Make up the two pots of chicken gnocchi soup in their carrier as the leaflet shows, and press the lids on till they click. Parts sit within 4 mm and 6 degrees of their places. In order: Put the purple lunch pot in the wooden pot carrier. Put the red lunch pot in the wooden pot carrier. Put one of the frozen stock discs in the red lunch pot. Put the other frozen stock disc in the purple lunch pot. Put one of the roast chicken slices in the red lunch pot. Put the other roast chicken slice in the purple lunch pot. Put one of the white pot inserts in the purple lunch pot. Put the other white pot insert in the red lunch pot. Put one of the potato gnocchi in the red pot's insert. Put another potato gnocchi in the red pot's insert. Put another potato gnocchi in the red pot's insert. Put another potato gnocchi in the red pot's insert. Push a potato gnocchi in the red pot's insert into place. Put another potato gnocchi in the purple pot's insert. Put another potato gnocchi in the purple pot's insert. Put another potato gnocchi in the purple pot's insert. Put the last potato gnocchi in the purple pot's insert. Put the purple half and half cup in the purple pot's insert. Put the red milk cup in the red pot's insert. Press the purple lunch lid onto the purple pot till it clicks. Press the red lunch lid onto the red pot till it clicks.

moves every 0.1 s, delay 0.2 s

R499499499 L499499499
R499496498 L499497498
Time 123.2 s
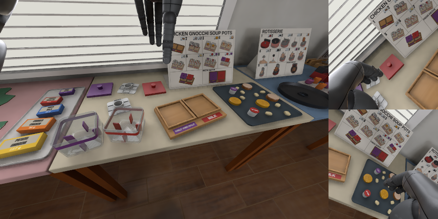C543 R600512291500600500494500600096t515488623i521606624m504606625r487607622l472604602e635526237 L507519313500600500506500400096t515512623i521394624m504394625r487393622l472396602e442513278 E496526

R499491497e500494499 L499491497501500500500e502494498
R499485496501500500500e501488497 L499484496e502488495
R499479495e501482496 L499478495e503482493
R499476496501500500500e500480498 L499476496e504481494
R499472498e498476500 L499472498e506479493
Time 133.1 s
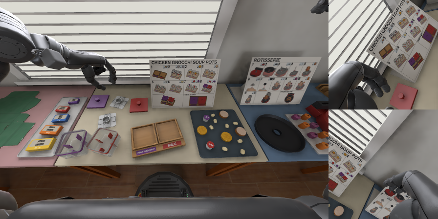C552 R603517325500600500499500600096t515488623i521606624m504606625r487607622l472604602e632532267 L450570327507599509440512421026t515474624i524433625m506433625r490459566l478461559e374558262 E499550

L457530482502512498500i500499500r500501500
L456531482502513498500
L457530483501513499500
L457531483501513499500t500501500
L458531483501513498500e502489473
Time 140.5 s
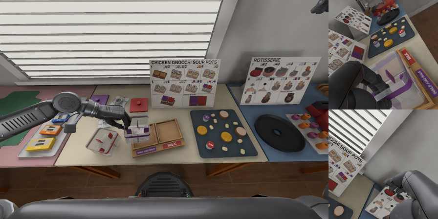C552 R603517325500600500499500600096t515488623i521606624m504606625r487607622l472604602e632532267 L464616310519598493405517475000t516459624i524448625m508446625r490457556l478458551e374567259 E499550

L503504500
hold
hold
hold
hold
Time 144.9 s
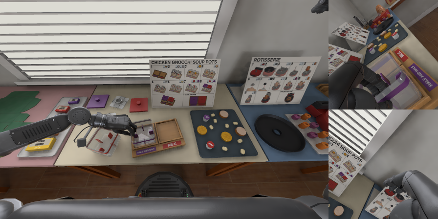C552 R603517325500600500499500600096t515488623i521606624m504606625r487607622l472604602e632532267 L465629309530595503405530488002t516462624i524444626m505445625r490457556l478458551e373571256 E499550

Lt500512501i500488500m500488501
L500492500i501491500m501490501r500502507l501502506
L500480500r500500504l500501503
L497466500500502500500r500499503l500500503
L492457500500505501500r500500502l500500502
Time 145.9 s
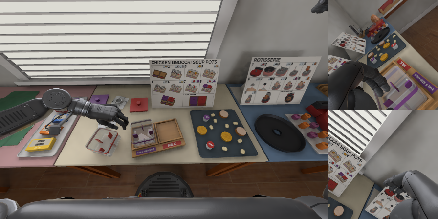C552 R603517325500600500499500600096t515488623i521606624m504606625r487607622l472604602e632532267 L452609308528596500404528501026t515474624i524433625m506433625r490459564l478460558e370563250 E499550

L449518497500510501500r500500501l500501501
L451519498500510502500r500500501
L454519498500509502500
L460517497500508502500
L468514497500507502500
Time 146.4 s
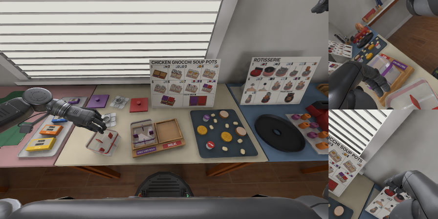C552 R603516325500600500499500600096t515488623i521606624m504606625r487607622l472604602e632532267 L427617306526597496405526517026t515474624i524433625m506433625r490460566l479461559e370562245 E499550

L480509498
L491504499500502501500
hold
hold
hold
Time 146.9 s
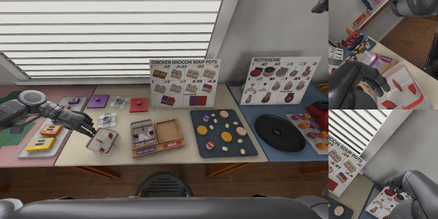C552 R603516325500600500499500600096t515488623i521606624m504606625r487607622l472604602e632532267 L417621305524597494406524524026t515474624i524433625m506433625r490460566l479461559e370562245 E499550

hold
hold
L501499501
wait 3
L500514500
L500528500e502506507
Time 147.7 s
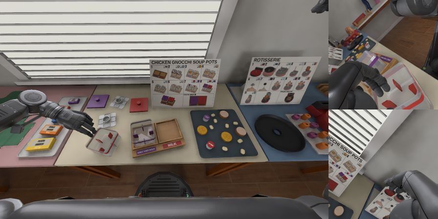C552 R603516325500600500499500600096t515488623i521606624m504606625r487607622l472604602e632532267 L417621306524597494406524524026t515474624i524433625m506433625r490460566l479461559e370562246 E499550

L500531500e502506507
L499523500
L499513500
hold
hold
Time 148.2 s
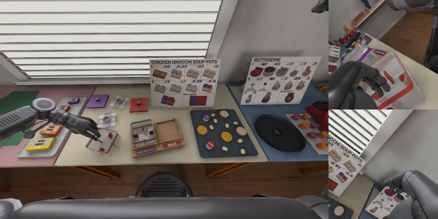C552 R603516325500600500499500600096t515488623i521606624m504606625r487607622l472604602e632532267 L417633306524597494406524524026t515474624i524433625m506433625r490460566l479461559e371565248 E499550

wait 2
L500499500500501500500t500497500i500502500m500503500
Lt500494500i500504500m500505500
Li500504500m500505500
Lt500495500i500504500m500505500
Lt500495500i500504500m500505500
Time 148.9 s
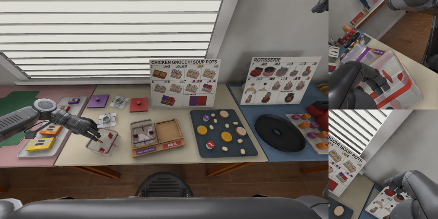C552 R603516325500600500499500600096t515488623i521606624m504606625r487607622l472604602e632532267 L417633306524597494406524524019t515470625i524435625m506437626r490460566l479461559e371565249 E499550

Lt500495500i500504500m500505500
Lt500495500i500505500m500506500
Lt500495500i500505500m500506500
Lt500495500i500505500m500506500
Lt500494500i500505500
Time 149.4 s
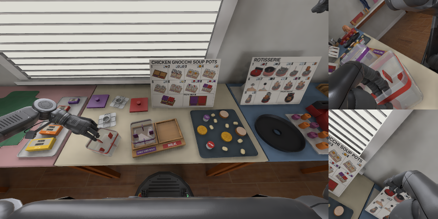C552 R603516325500600500499500600096t515488623i521606624m504606625r487607622l472604602e632532267 L417633306524597494406524524006t515464625i524442625m506444626r490460566l479461559e371565249 E499550

Lt500500499i500505500m500501499
Lt501491497i499502499m500505497
Lt502478491i497508496m499511494r500500498l500499498
L501498500t504465483i496513493m498517490r500500497l501500497
L501488500500501500500t505463480i496516492m498519489l501499497
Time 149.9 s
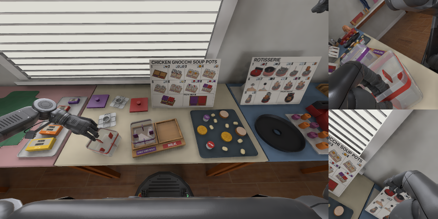C552 R603516325500600500499500600096t515488623i521606624m504606625r487607622l472604602e632532267 L417633306524597494406524524000t515462625i524447625m507447626r490460566l479461559e371565249 E499550

L501475500500502500500t505465481r500500497l501499497
L504462501499505501500i498517492r500500497
L509454503499509501500i501519491l500500498
L517450506499511501500t504466482m499517490r500500497l500500498
L525453508499512501500
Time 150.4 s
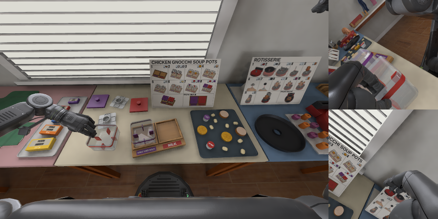C552 R603516325500600500499500600096t515488623i521606624m504606625r487607622l472604602e633532267 L418622306522597492407523529000t515458624i517445625m505449625r490460561l479460555e371563249 E499550

L534458510499512501500t502466482i496517492r500499497l500499498
L541465512499512501500
L546474514499512501500e519504545
L550479515499512501500t503466482i503520491r499499498l500499498e524502549
L551483515499512501500
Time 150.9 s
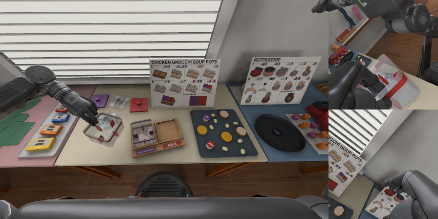C552 R603516325500600500499500600096t515488623i521606624m504606625r487607622l472604602e632531267 L434601311518598487415522548000t516458624i516445625m505449625r490459558l479459552e376565266 E499550

L552485514499512501500t501467482i502520490m499516490
L552485514499512501500i500520490r500498499
L552485514500512501500
L551485514500512501500t499466482i497517492m498518489e544493542
L551485514500512501500i496515493m498519488
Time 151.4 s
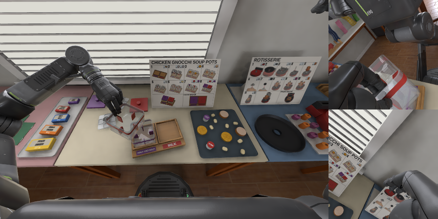C552 R603517325500600500499500600096t515488623i521606624m504606625r487607622l472604602e632532267 L460593318512598482427521565000t516459624i523446625m506448626r490457556l478458551e395567291 E499550

L552485514500512500500
L551486514500511500500t500467482i498517492
L551491514501511501500e559488527
L551499514501512501500i500519491e562489522
L546514512501512501500i502521490m499517489e558492516
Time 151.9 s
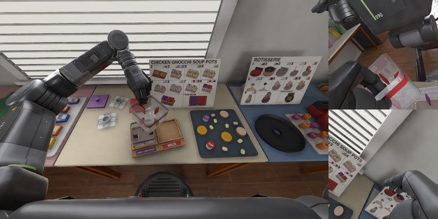C552 R603517325500600500499500600096t515488623i521606624m504606625r487607622l472604602e632531267 L487586326506598479442520579000t515458624i518445625m506448626r490457556l478458551e422561308 E499550

L538530510500512501500e552498509
L528542507501512501500t499467482i499519491e544501505
L518548504501512501500i498518492m499518489e538506502
L509549502501511501500i497516492e531514499
L505546500501510501500i495510495m498520487e527518498
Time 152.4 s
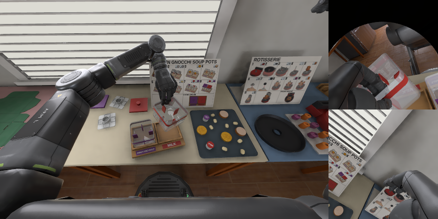C552 R603517325500600500499500600096t515488623i521606624m504606625r487607622l472604602e631532267 L507599331498598479460518590000t515458624i524446625m506447626r490457556l478458551e448561313 E499550

L502537500501508501500i495507496m499522486e521516497
L500527499501506500500t503468483i498514493e515511498
L499513499501504500500
hold
L499499499500500500500t504468483i497513494m499522486
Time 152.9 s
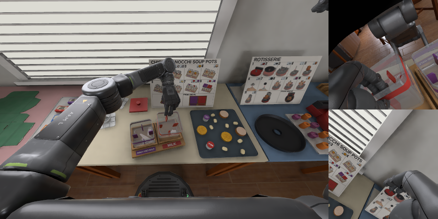C552 R603517325500600500499500600096t515488623i521606624m504606625r487607622l472604602e631531267 L509619332494598480474517595000t512458624i524447625m506446627r490457556l478458551e457567312 E499550

hold
hold
L497498502497494498500
L495499504494490497500
L494503503495491497500
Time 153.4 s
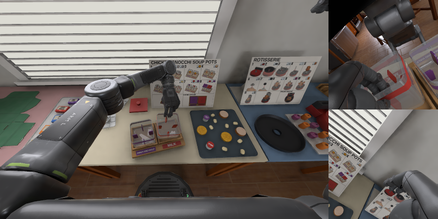C552 R603517325500600500499500600096t515488623i521606624m504606625r487607622l472604602e632532267 L509620332494598480474517595000t513458624i525447624m506446627r490457556l478458551e457568312 E499550

L497507500
L499507499
L500506498t505468483i495512495m498523485
L502503497
L503501496
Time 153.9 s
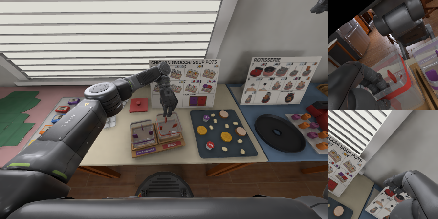C552 R603517325500600500499500600096t515488623i521606624m504606625r487607622l472604602e632532267 L508622333499597475465524591000t513458624i525447624m506446627r490457556l478458551e456571311 E499550

L503500497i497515493
L501500497499500500500
L499501499498500498500
L497503500498500496500t505468483i495512494
L496506501497500495500
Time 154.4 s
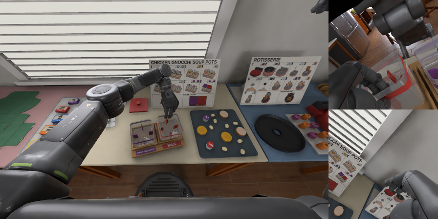C552 R603517325500600500499500600096t515488623i521606624m504606625r487607622l472604602e632532267 L509624332499597474465524591000t514458624i526447625m507446627r490457556l478458551e457572311 E499550

L494508501496500494500
L494508501496500494500
L494507502497500494500
L496505501498500496500t506468483i495513494m497524484
L497503500498500497500
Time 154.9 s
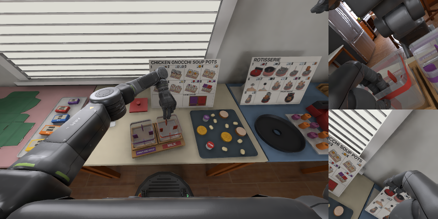C552 R603517325500600500499500600096t515488623i521606624m504606625r487607622l472604602e632532267 L508627333508594468468533589000t513458624i525447625m507446627r490457556l478458551e459575310 E499550

L497501499
L498500499i497515493
hold
hold
Rm500499500 Lt507468484i499516493
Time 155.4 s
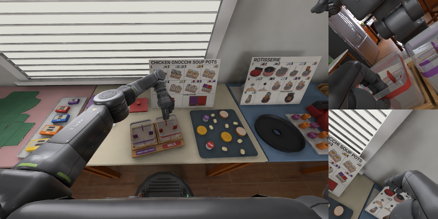C552 R603517325500600500499500600096t515488623i521606624m504606625r487607622l472604602e632532267 L507629334512593466469536588000t513458624i521446625m507446627r490457556l478458551e460576309 E499550

Ri498500500m500485500r500492501l500499501 L499500499
Ri496500500m500453485r500462496l502480507
Ri495500500m501445465r502437471l505448498 Li496513494m497524483
Rm502457453r502446450l507437471
Ri498500500m502482464r502473451l505458452
Rr501495472
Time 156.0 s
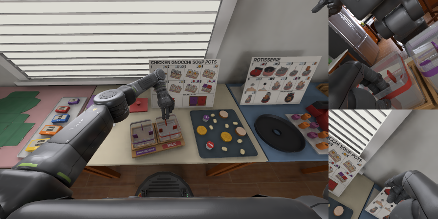C552 R603517325500600500499500600076t515488623i517605624m505554602r488554607l475567607e631532267 L507629334512593466469536588000t514458624i525447625m507446626r490457556l478458551e460576309 E499550

Rm501499494l500500482
hold
Rr500500498l501500498 Lt503483493i498507497m498513493
Rr500500499 Lt499500500i500501500m500501500
L499500499500501500500t500501500i500499500m501499500
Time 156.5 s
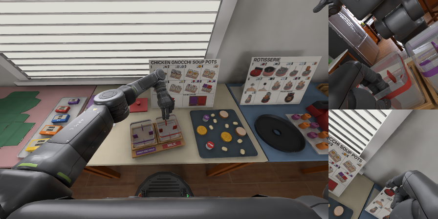C552 R603517325500600500499500600072t515488623i516605624m506544575r490540567l478538561e632532267 L507629334512593466469536588000t514458624i524447625m507446626r490457556l478458551e460576309 E499550

Lt501502500i500498500m502499500
Lt501502500m500499499
Lt500503500i500498500m500498499
Lt501509500i500491500m500492499r500502504l500501503
Lt501513500i499487500m500487498
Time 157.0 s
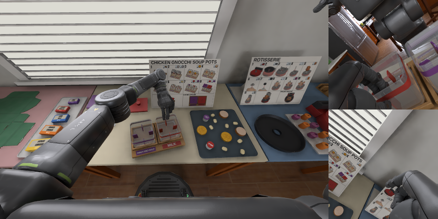C552 R603517325500600500499500600072t515488623i516605624m506544574r490540566l479539560e632532267 L507629334511593466470536588003t514461624i525444625m506443627r490457556l478458551e462576309 E499550

L499491498t501510500i499490500m500491499r500502507l501502506
L499478498500499500500i499496500r500500504l500501503
L496467500501495500500r500500504
L490462503503489501500r500500502l500500502e457484506
L481464506504484502500m500501500r500500502e449483504
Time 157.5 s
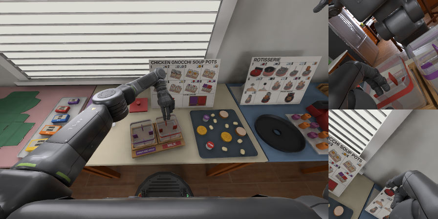C552 R603517325500600500499500600072t515488623i516605624m506544574r490540566l479539560e632532267 L507624334511593466469535588026t515473624i524432625m507432625r490459562l478460556e455574310 E499550

L472471509504482502500r500500502
L466481513504481502500l500500502
L462488515504482503500r500501501
L461494515504482503500r500501501l501500501
L460497515504482503500l501501501e460494488
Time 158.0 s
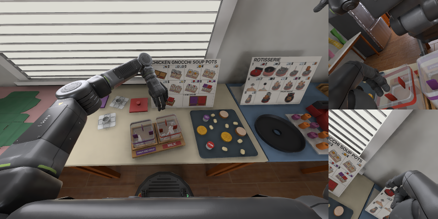C552 R603517325500600500499500600072t515488623i516605624m506544574r490540566l479539560e632532267 L495610339516596477443527578026t515474624i524433625m507433625r490459565l478460559e430568310 E499550

L458499512504482504500e460495485
L457499509503482504500e461494483
L457499507503482504500
L457499505503482504500
L458499503503482504500
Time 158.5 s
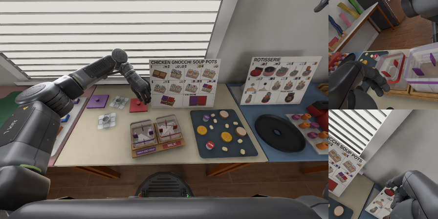C552 R603517325500600500499500600072t515488623i516605624m507544574r490540566l479539560e632532267 L475609347515598489420518557026t515474624i524433625m507433625r490460566l479461560e410565302 E499550

L458499501502482505500
L458499500502482505500e469493476
L457499499502482505500e470491475
L457499498502482505500
L459499498501482505500
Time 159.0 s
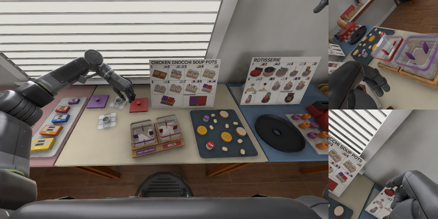C552 R603517325500600500499500600072t515488623i516605624m506544574r490540566l479539560e632532267 L453609349508600497405509529026t515474624i524433625m507433625r490460566l479461560e393562290 E499550

L462499498500484505500
L469499497500487504500
L480499498500492502500
L491499498500496501500
hold
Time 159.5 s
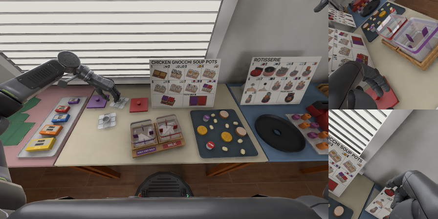C552 R603516325500600500499500600072t515488623i516605624m507544574r490540566l479539560e632532267 L434609348501600500400501501026t515474624i524433625m507433625r490460566l479461560e384561280 E499550

hold
hold
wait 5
R498501500500500501500
R494503501500499503500
R490506502499498506500
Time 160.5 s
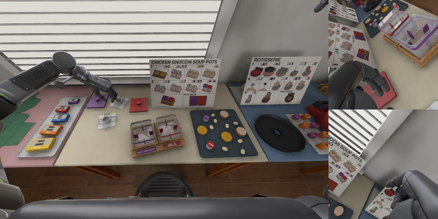C552 R603517325500600500499500600072t515488623i516605624m506544574r490540566l479539560e632532267 L433609348500600500400500499026t515474624i524433625m507433625r490460566l479461560e384560279 E499550

R486509503498497508500
R482512504497496511500e503507498
R478514503496496514500e504507496
R474516502495497517500
R470517500494497520500
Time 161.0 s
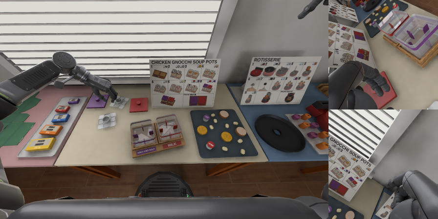C552 R596521327486599496494503600072t515488623i516605624m507544574r490540566l479539560e633535267 L433609348500600500400500499026t515474624i524433625m507433625r490460566l479461560e384560279 E499550

R467516498492497523500
R465515496489498526500e505514495
R463512493485499530500e506514492
R463509490482500532500e506516492
R464504489479502534500e506516491
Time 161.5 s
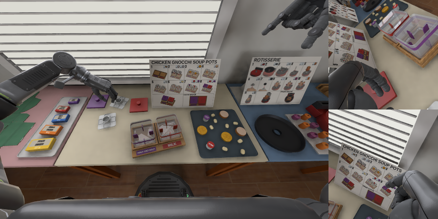C552 R578530326450585481486514598072t515488623i516605624m507544574r490540566l479539560e636542264 L433609348500600499400500499026t515474624i524433625m507433625r490460566l479461560e384561279 E499550

R466498489475504537500e507516488
R471493491470505538500e506515487
R478489495466507539500
R486486501461508540500
R494485508457510540500
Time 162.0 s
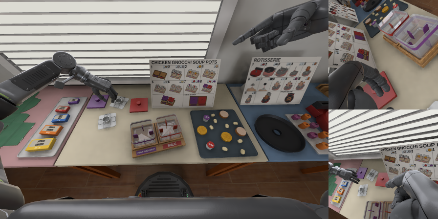C552 R559528321412525460473543586072t515488623i516605624m507544574r490540566l479539560e639550259 L433609348500600500400500499026t515474624i524433625m507433625r490460566l479461560e384561279 E499550

R503487516453511540500
R511493524450512539500
R519502531448512539500
R526514537446513539500
R531528540444513538500
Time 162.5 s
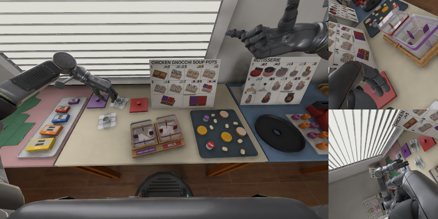C552 R560519330421439495444570545072t515488623i516605624m507544574r490540566l479539560e641555250 L433609348500600499400500499026t515474624i524433625m507433625r490460566l479461560e384561279 E499550

R534542540442513537500
R535556534443514536500
R535569526443515535500 L499499499
R533579516443516533500
R529583505444516533500
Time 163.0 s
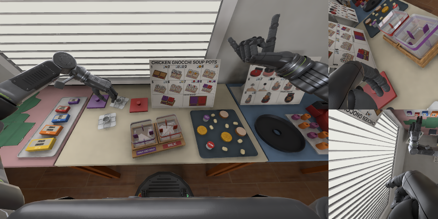C552 R579540353477442579408540503072t515488623i516605624m507544574r490540566l479539560e643556241 L433609348500600500400500499026t515474624i524433625m507433625r490460566l479461560e384561279 E499550

R526580493447518532500
R522574484450519530500
R517567476453519528500
R512560469455519525500
R507553463458519523500e500489492 Le500500501
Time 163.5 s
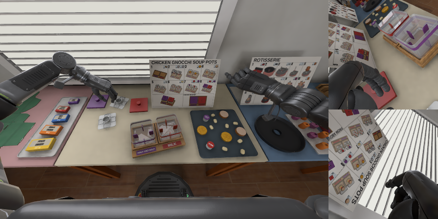C552 R594585352516532593403489520072t515488623i516605624m507544574r490540566l479539560e643553234 L432609348500600500400500499026t515474624i524433625m507433625r490460566l479461560e383561279 E499550

R502546459461518521500
R499540458464516518500
R497530460468515516500
R495525462471513513500
R494519466475512511500
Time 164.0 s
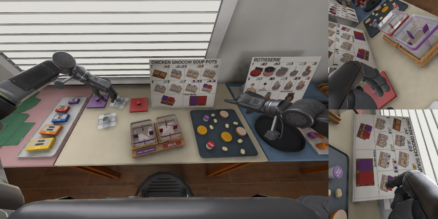C552 R597612331514589543422483560072t515488623i516605624m507544574r490540566l479539560e643548231 L433609348500600500400500499026t515474624i524433625m507433625r490460566l479461560e383560279 E499550

R494513471480510509500
R495509476484508507500
R496506482488505504500e499493502
R498503489492503502500e499496503
R499501495496501501500
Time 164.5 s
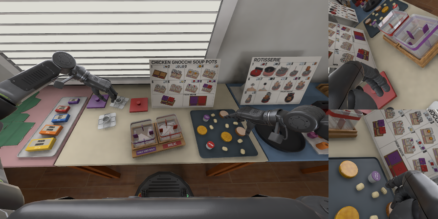C552 R594621314501600505437497577072t515488623i516605624m507544574r490540566l479539560e643545230 L432609348500600500400500499026t515474624i524433625m507433625r490460566l479461560e383560279 E499550

hold
hold
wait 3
R499498500
hold
hold
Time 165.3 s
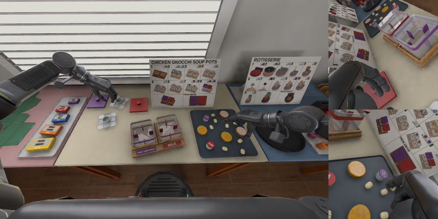C552 R593621311500600500438500578072t515488623i516605624m507544574r490540566l479539560e643545230 L433609348500600500400500499026t515474624i524433625m507433625r490460566l479461560e383560279 E499550

hold
R500512499t500503501i500497501
R500525500t500509501i500492501
R500532500t500511501i500489501
R500533500t500512500i500488500
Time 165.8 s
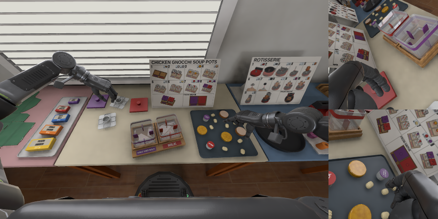C552 R593626312500600500438500578067t515491624i516602625m507544574r490540566l479539560e643547231 L433609348500600500400500499026t515474624i524433625m507433625r490460566l479461560e384560279 E499550

R500532500500501500500t500504500i500494500 L500499500
R499530499t500505500i500496500
R500524499500500500500
R500519499
R500510500
